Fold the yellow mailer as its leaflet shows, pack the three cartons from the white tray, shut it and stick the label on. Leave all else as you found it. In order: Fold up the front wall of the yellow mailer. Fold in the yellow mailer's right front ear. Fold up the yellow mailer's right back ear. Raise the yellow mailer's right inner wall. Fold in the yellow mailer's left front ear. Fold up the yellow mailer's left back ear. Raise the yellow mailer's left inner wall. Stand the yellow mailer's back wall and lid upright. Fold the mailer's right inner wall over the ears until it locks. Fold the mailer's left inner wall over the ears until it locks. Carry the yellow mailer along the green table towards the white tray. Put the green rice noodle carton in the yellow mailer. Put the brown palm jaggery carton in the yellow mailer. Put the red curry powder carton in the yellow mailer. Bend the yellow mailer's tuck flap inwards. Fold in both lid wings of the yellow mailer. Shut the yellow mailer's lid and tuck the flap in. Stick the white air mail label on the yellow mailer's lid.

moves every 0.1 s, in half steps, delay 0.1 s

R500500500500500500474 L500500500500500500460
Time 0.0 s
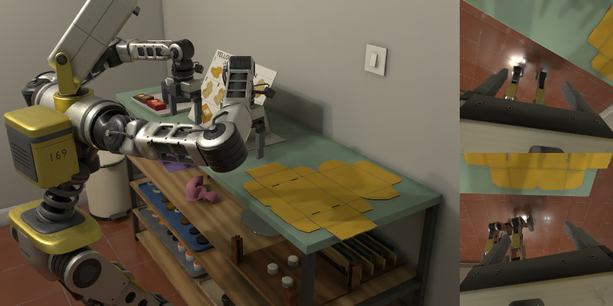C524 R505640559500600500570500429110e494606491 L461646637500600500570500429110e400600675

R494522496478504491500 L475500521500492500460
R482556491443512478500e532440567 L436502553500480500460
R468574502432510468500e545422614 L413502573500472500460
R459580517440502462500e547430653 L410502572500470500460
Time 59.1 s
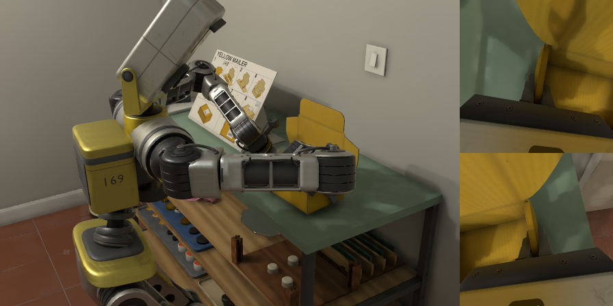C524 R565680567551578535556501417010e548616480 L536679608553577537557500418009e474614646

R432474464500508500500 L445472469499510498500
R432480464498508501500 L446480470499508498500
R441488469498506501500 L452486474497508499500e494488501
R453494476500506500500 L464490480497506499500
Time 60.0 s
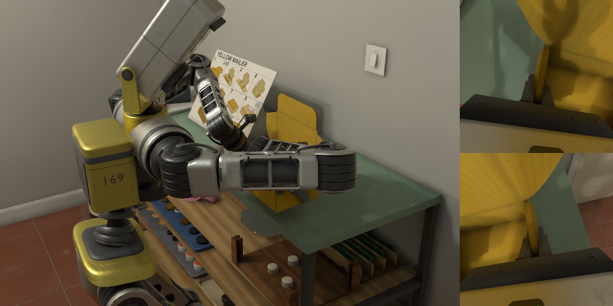C524 R546674557554578531549501413009e548614477 L520673600556577532550500413009e471609648

B500500497
B499500490
B498500483
B498500476
B497500469
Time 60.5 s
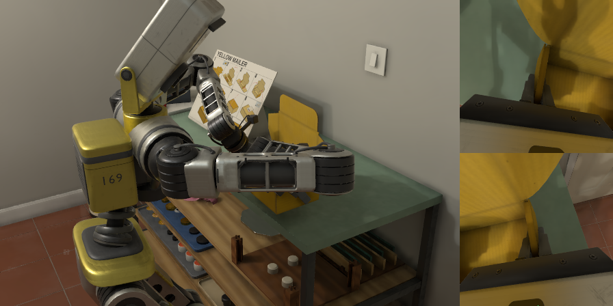C524 R546674554555578530547501412009e546614474 L522673597556577531548500412009e473609647

R502502499 L501500497 B497500463
L501498497499502498500 B496500457
B496500451
R499500498 B495501445
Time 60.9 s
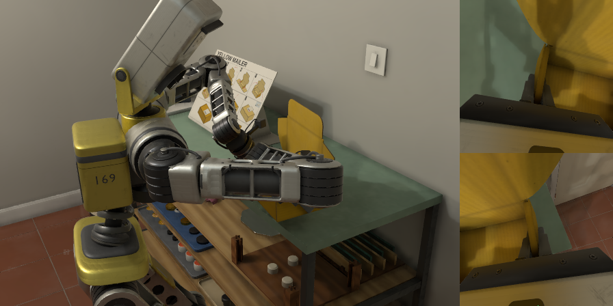C524 R547674541558578524537501407009e537614462 L528673587559577524538500407009e485609642

B495501440
L499498498 B494500436
B494500432
B494500427
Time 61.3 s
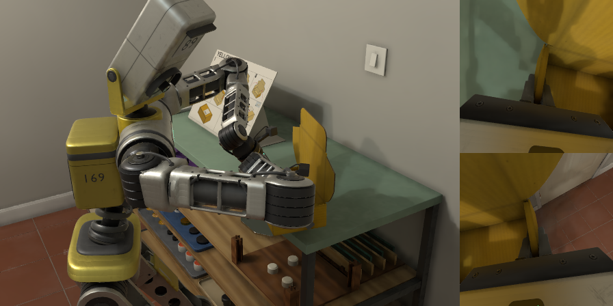C524 R544674521561578513519501402009e521614444 L534673569563577513520500402009e501609631

R500502500 B493501424
B493501422
L499498498496502500500 B493500420
B493500418
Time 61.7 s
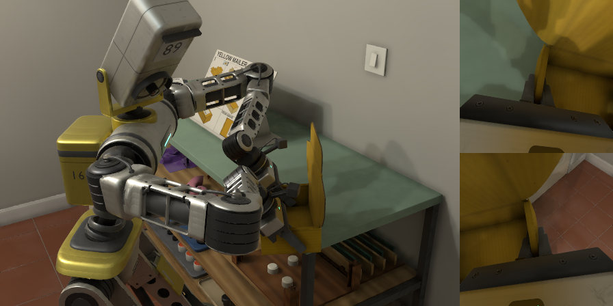C524 R536674496563578498496501400009e496614427 L537673546564577498497501400009e520609613

B492501417
B492501416
B493500417
B493500418
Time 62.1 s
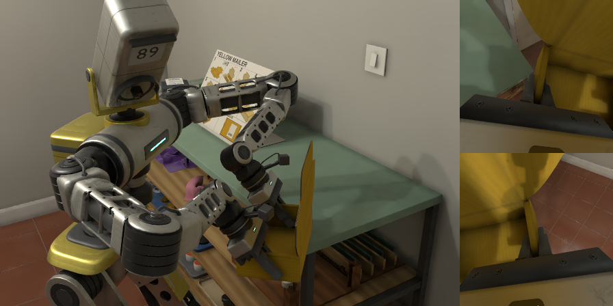C524 R520674471560578483471501404009e464614415 L534673520562577482471500404010e534609589

B493501419
L498498501497502499500 B493501421
B493501424
B494500427
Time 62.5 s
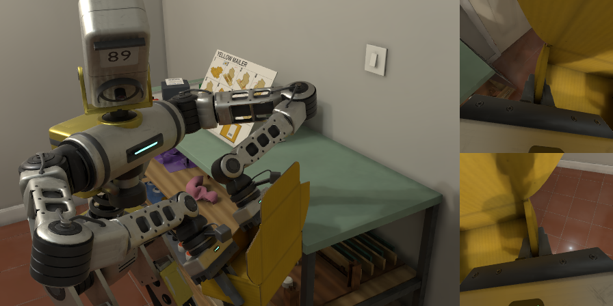C524 R500674452554578468448501414009e431614412 L525673495555576467449500414010e542609563

B494500431
B494500435
B494500439
B495500444
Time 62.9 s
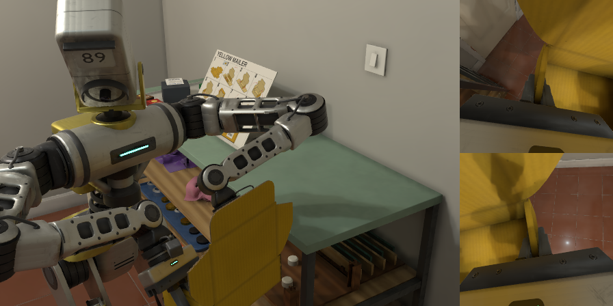C524 R479674440546578457431501427009e403614415 L512673477547576456431500427009e544609539

B496501450
R502502499501500502500 B496501456
B497500462
R500500500 L498498501 B497500469
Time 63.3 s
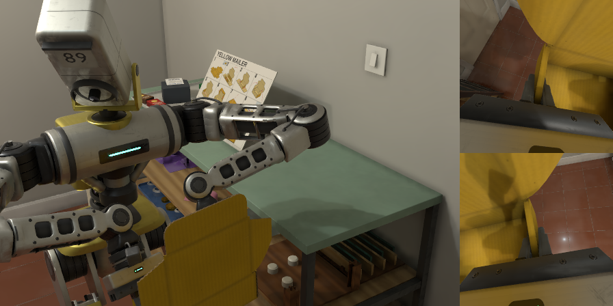C524 R462675434539578451421501439009e383614422 L501673466540576449421500439009e542609522

B498500475
R503500501 B498500482
L501500502498500501500 B499500489
hold
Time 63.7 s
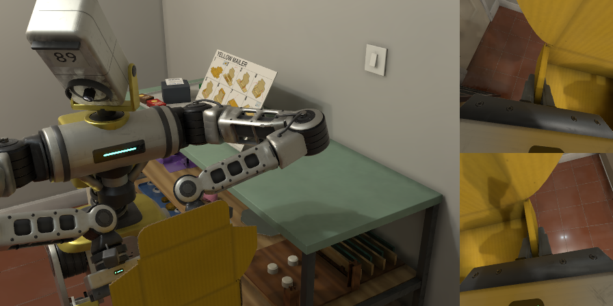C524 R453674433535578448416501445009e374614426 L495673461535576446416500445009e540609513

B497500499
B492500500
B486500500
B481500500
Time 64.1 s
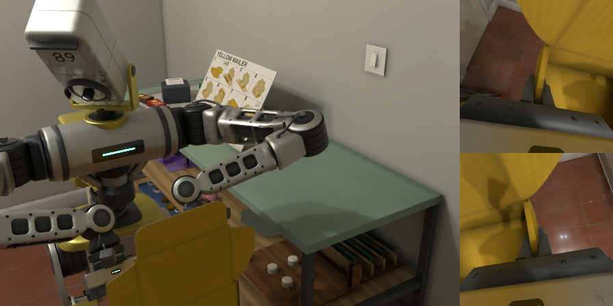C524 R452675434534578448416501446009e372614428 L494673461535576446416500446009e539609514

B475500500
B470500500
B465500500
B460500500
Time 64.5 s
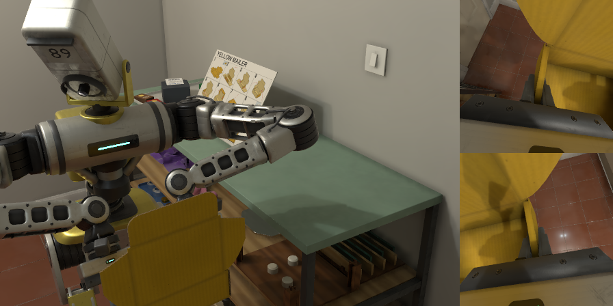C524 R447674443534578448416501446009e367614437 L489673471535576446416500446009e534609523

B455500500
B450500500
B447500500
B443500500
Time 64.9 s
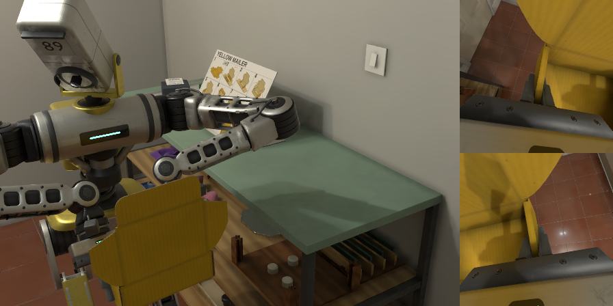C524 R438674460534578448416501446009e358614454 L479673488535576446416500446009e525609540

B440500500
B437500501
B434500501
B432500500
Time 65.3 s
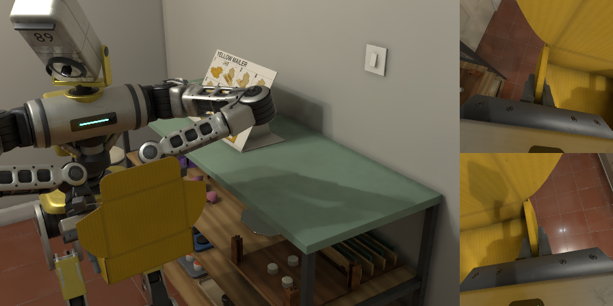C524 R427674480534578448416501446009e346614477 L469673508535576446416500446009e513609564

B430500500
B428500500
B427500500
B427500500
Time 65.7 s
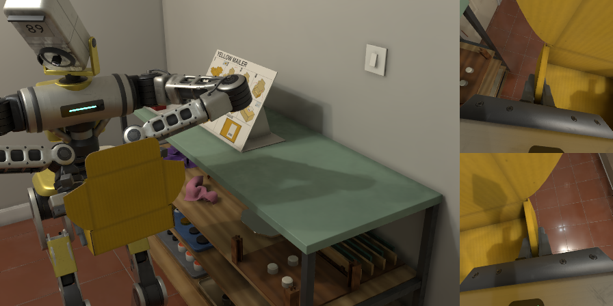C524 R411674511534578448416501446009e332614505 L453673538535576446416500446009e498609591

B427500500
L500498500499502503500 B428500500
B429500500
B430500501
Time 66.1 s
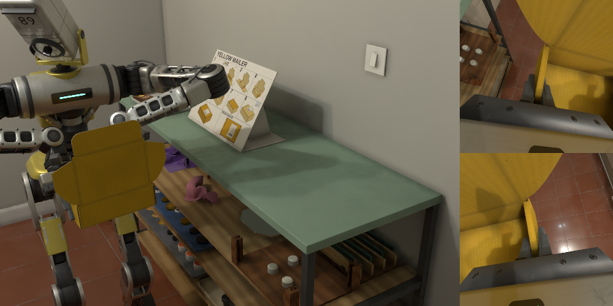C524 R396674539534578448416501446009e316614533 L437673567535576446416500446009e483609620

B431500501
B433500500
B435500500
B438500500
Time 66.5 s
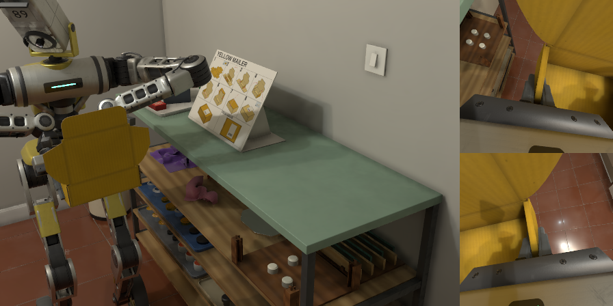C524 R382674566534578448416501446009e302614560 L423673594535576446416500446009e469609647

B442500500
B446500500
B450500500
B454500500
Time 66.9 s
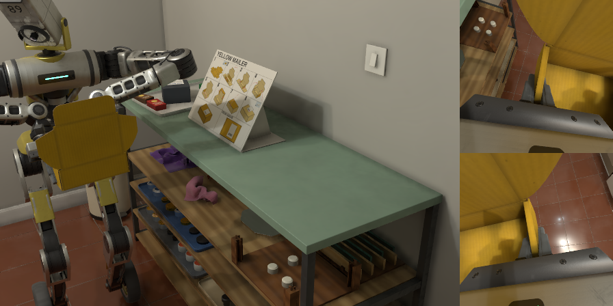C524 R369674589534578448416501446009e290614583 L411673617535576446416500446009e456609670

B458500500
B463500500
B468500500
B473500500
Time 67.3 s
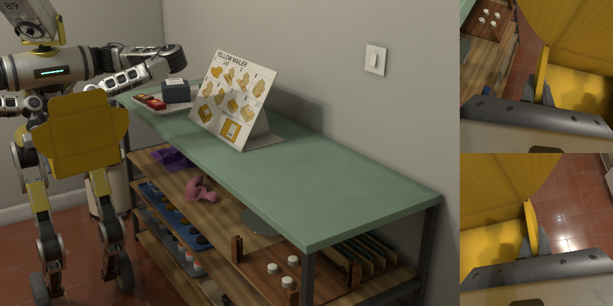C524 R360674606534578448416501446009e281614599 L402673634535576446416500446009e447609686

B479500500
B485500500
B490500500
hold
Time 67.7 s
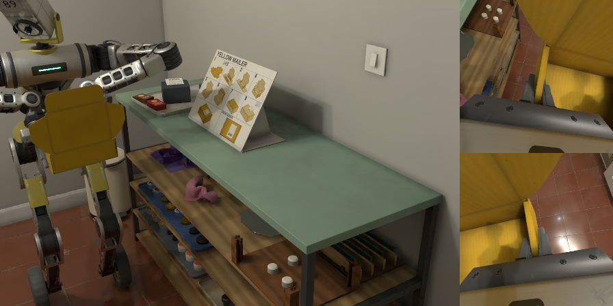C524 R356674614534578448416501446009e276614608 L397673642535576446416500446009e443609695

hold
hold
hold
L498498501
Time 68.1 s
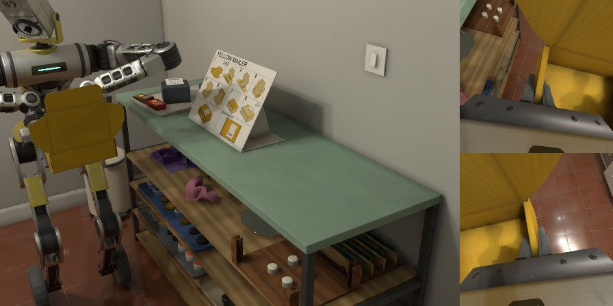C524 R355674615534578448416501446009e276614609 L397673643535577446416500446009e442609696

hold
hold
R500500500 B500500501
B501500506
B502500514
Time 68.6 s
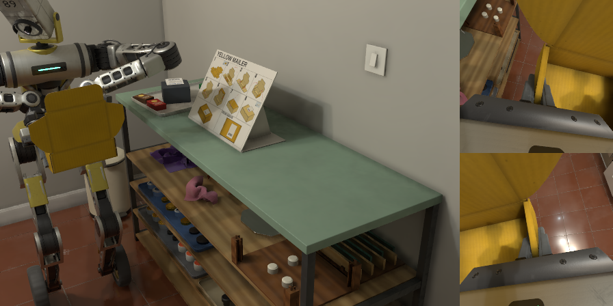C524 R356674615534578448416501446009e276614609 L397673643535577446416500445009e442609696

B503500523
L501500502498500501500 B505500531
B506500538
R502502499 B507500545
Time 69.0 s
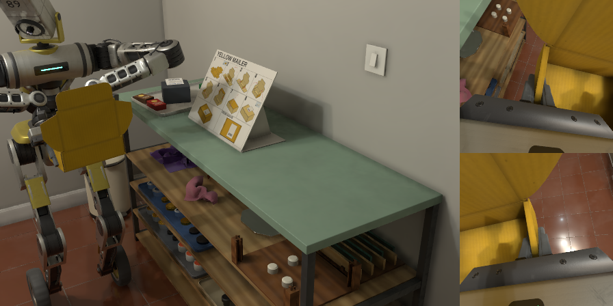C524 R365674616538578451421501439009e284613605 L404673648539576449421500439009e444609702

L501498502 B507501552
R501500502500500500500 B508501558
B509501564
B510500569
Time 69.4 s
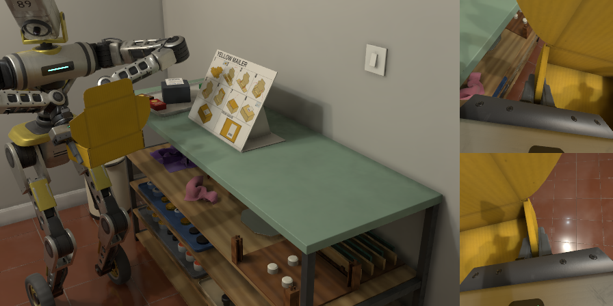C524 R383674622546578458432501427009e304614597 L417673659547576456432500427009e448609719

R502502499 B511500573
B511501576
B511501579
B511501581
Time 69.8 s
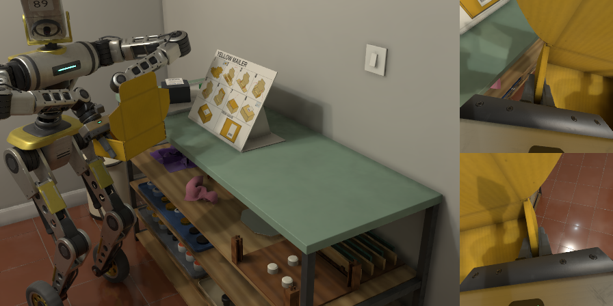C524 R407674634554578470450501413009e335614592 L431673677556576468450500413009e448609742

L500498500 B512501582
R500500500 B512501581
B512501580
L498498501498500501500 B511501579
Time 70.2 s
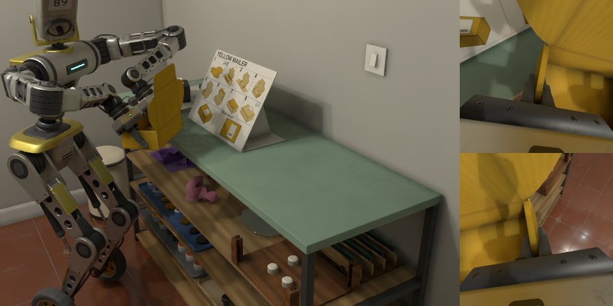C524 R429674652560578484473501404009e369614594 L442673701562576483473500404009e441609768

B511501577
B511500574
B510500570
L499500498 B509501565
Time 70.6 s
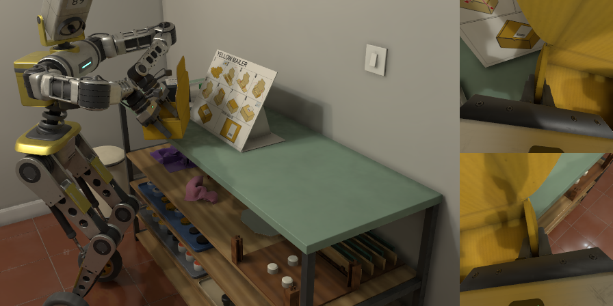C524 R445674674562578499496501400009e401614604 L446673724564576498497500400009e430609790

B508501559
B508500553
L499498498 B507500546
B506500539
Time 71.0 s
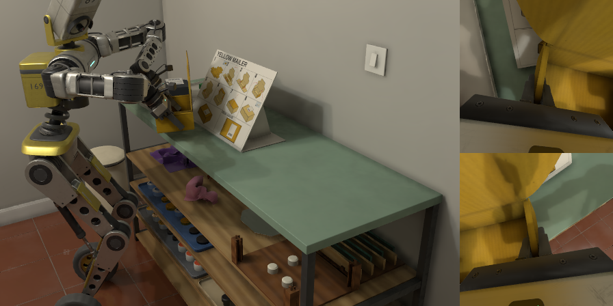C524 R453674693562578509514501401009e423614617 L445673742564576509514500401009e417609805

R499500498 B504500532
L501498497 B503500524
B502500515
R501502497 L501500497 B501500507
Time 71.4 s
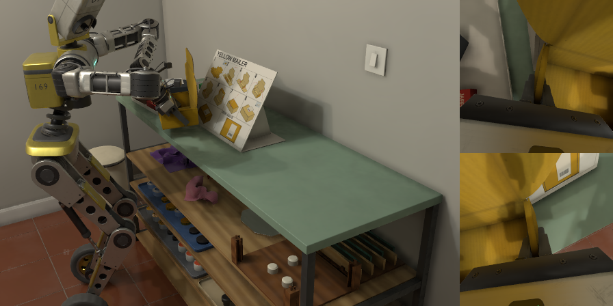C524 R455674703560578515523501403009e434614625 L443673751563576515523500403009e409609811

hold
hold
R500500500
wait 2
R501510502500498500490 L498510501497498499490
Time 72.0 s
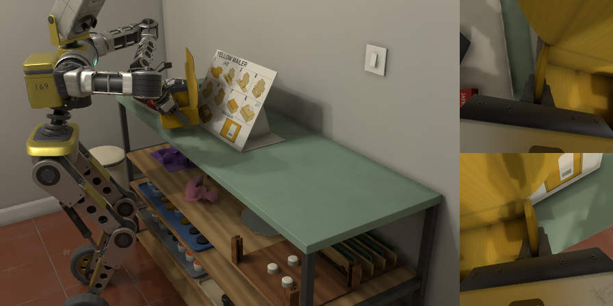C524 R456674703560578515523501403009e435614626 L443673752563576515523500403009e409609812

R501522502 L496522502
R504534503500496500500 L496536500500496500500
R504540503500496500500 L496542500500496500500
R503534505500496500500 L496538502500496500500
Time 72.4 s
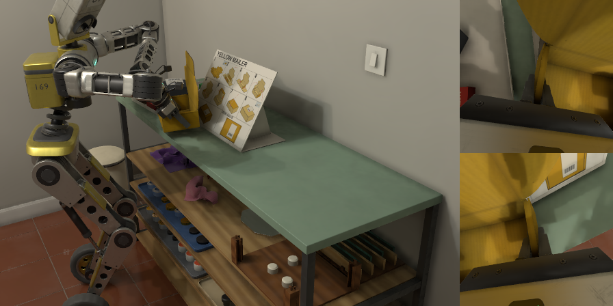C524 R456677704560578516524501403009e435616626 L443677752563576516525500403009e410612811

R502528504500496500517 L496534502500496500517
R501534502 L498540501
R501542502 L500544500
R499540498 L499544503
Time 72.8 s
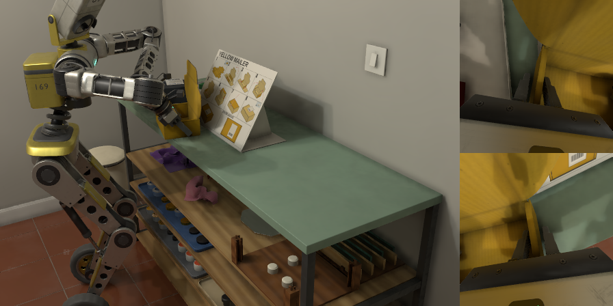C524 R457685704560578518528501404026e436620627 L442685752563576518528499404026e411617810

hold
L500538504505500497500
R507502501500500500500 L505502502500500500500
R507502501
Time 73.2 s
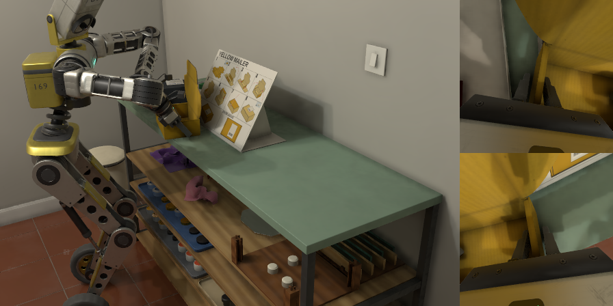C524 R456686704557580518528502404026e436620627 L442686751560579516527498404026e411617810

hold
hold
L503504501504500494500
R499496498500500496504 L500498500502500495504
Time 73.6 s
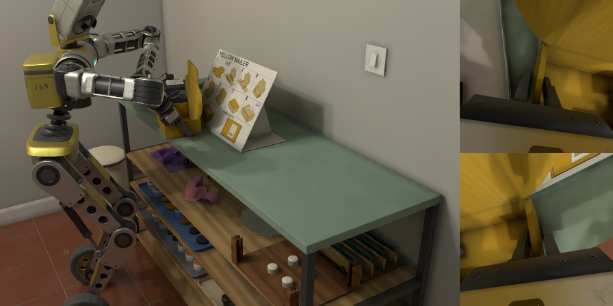C524 R457686705557580518528502404026e436620627 L442685751559580515528498404026e410617811

R499478498 L498480501
R493448499 L493452499
R480418494 L480420494
R467408478500506504500 L474402492493490499500
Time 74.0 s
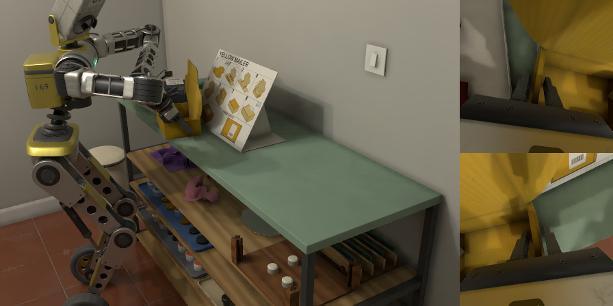C524 R456680705558579518528501404030e435617626 L442680751560578515527498404030e410614811

R462420447500514518500 L481398498471466500500
R461432423499522529500 L492396511453444503500
R461436414497524535500 L494388529442430503500
R459436415497524535500 L492392553439422503540e426472562
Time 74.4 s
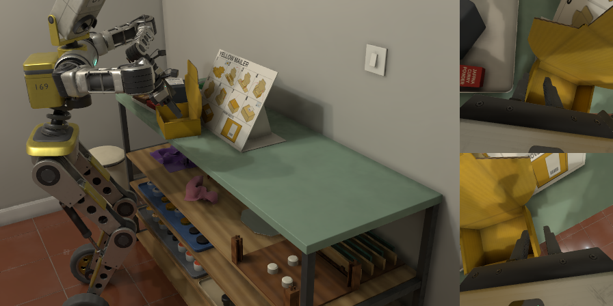C524 R449662694550586513519504402030e429606616 L438658751556582513549480415030e405605816

R458436416499524534500 L486414582441418506540e404488573
R458436416497526535500 L484448605442418508528e382516578
R458436418497526535500 L489486621445416511500e376536570
R458434418497524535500 L500514626446414512500
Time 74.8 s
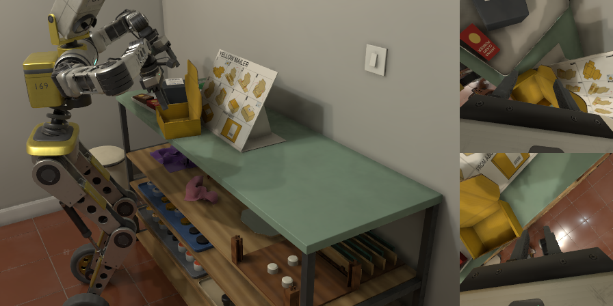C524 R439648676528596505500505400030e416601602 L435639768547588506586456474072e384603832

R458434416498524537500 L513532625450412515500
R465444431499522531500 L527540622455414517500
R480470463499512516500 L539542619461418516500
R495492489 L549542616471434514500
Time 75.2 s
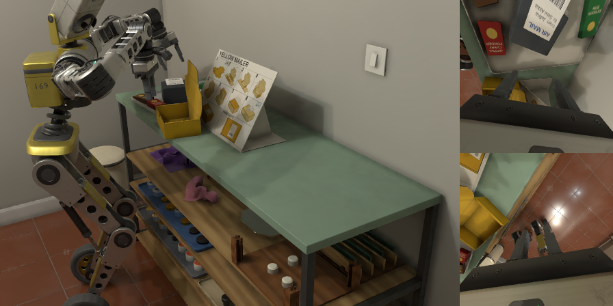C524 R431634659505600501482502402030e405601594 L438644795535594497583471548072e363612840

L556542613486466507500
L563540609
L569540607
L572540603
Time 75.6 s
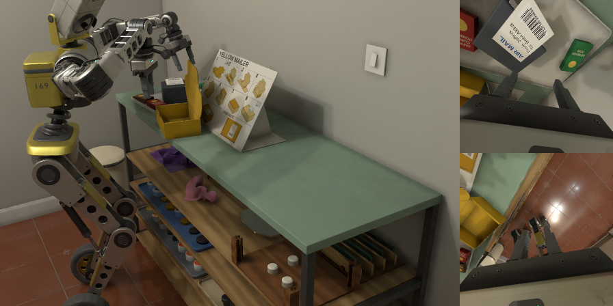C524 R430633658503600501481501402030e404601594 L449653820530595493564485575072e363615840

R500500500e501500502 L574542600e563500483
Re498496501 L570544591
L560542573
L543540548
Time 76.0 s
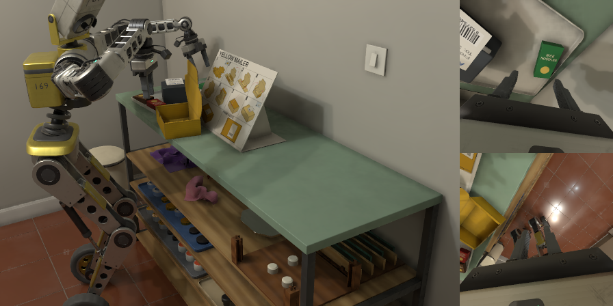C524 R430633658503600500481501402030e404601594 L464662843530595493565485575072e376616836

L524522522
hold
hold
hold
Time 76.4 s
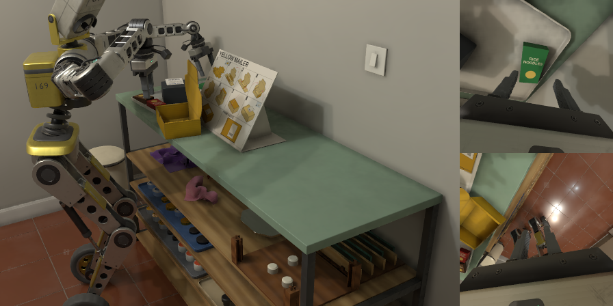C524 R430633658503600501481501402030e404601594 L470668849531595494565484574072e383617833

hold
hold
R499500498
hold
hold
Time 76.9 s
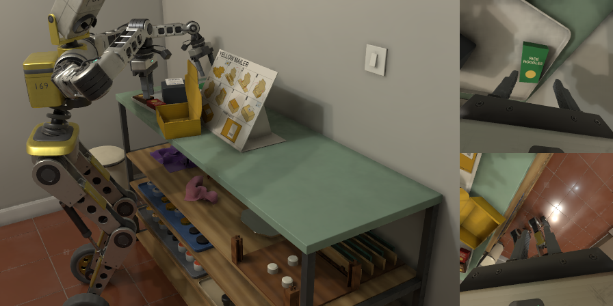C524 R430633658503600501480501402030e404601594 L470668849531595494565483574072e383617833

L498518501499500503500
L495538503
L494546505499498503500
L492544506499498503500
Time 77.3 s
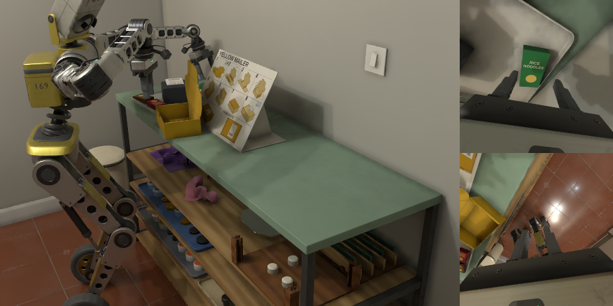C524 R430633658503600501481501402030e404601594 L469673850529595494565485574072e384619833

L495544503499500503500
L498542501
L500534500
L500522500500500500497
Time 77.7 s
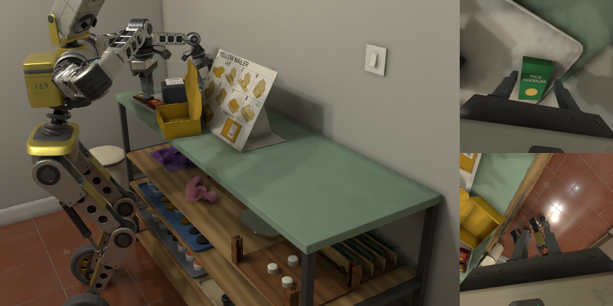C524 R430633658503600501481501402030e404601594 L468682850528596493565486574072e384622833

L500510500500500500497
L500502500500500500497
hold
L500500500500500500497
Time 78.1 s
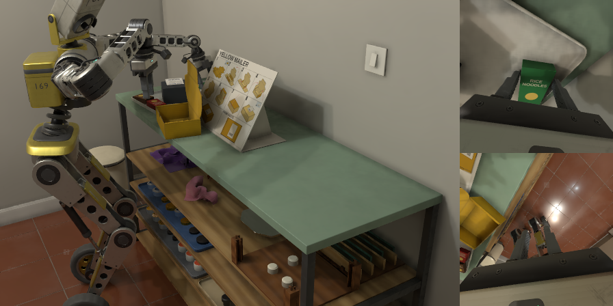C524 R430633658503600501481501402030e404601594 L468684850528596493565486574066e384623832

hold
L500500500500500500497
hold
L500500500500500500497
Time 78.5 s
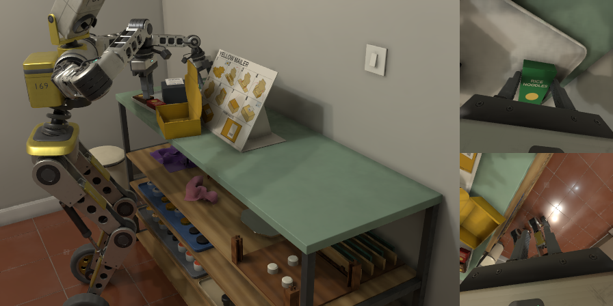C524 R430633658503600501481501402030e404601594 L468684850528596493565486574059e384623832

hold
L500500500500500500497
L499500498500500500497
L499500498500500500497
L500500500500500500497
L500498500500500500497
L500492500500500500497
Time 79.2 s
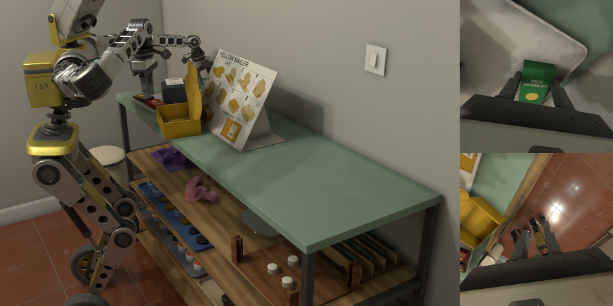C524 R430633658503600501481501402030e404601594 L468684850528596493565486574059e384623832

L500482500500500500497
L502466499
L502450499499500498497
L497426499500496500497
